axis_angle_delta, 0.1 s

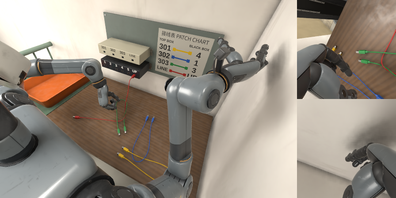R 564 -266 581, 89 36 26, 40 -91 -12, 96, tips 17 -13 122, 29 106 123, 6 107 125, -18 107 121. L 431 154 194, 63 -36 -69, 78 26 57, 14, tips 17 -25 123, 25 -67 125, 6 -44 75, -13 -40 67. Base. Camera 81 -277 733, 62 40 -68, 58 -81 5

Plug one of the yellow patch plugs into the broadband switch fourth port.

right position: 0.1 0.0 0.0; rotation: -0.04 0.14 0.99 0.1; thumb: 0.0 0.0 0.0
left position: -2.9 -3.1 -1.6; rotation: 0.53 0.80 0.29 15.6; gripper: 1.4; thumb: 0.1 0.1 0.0; index: 0.0 0.0 0.0; middle: 0.0 0.0 0.0; ring: 0.0 0.0 0.0
base: 0.0 0.0 0.0
